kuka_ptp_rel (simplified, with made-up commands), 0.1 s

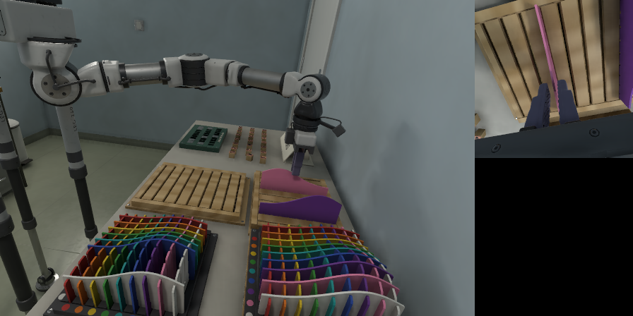R joints -33 98 93 63 82 91 -30, 888 21 75, 0 0 -100, 1 -100 0, 12. Torso joints 566. Base. Camera 768 -636 397, -6 90 -43, 99 11 10

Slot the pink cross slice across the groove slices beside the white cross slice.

PTP_REL {A1 0.12, A2 -0.19, A3 0.11, A4 -0.24, A5 0.04, A6 -0.07, A7 0.14}
